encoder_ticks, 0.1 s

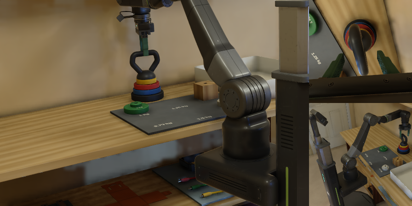R joints 4 46 43 0 91 116, 693 -109 956, 0 0 -100, 87 -50 0, 70. Torso joints 310. Camera -949 1133 1296, 76 -59 -26, -63 -78 -7
2092,2573,2535,2046,3082,3367,70,310

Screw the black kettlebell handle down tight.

2090,2529,2543,2043,3073,3369,75,310
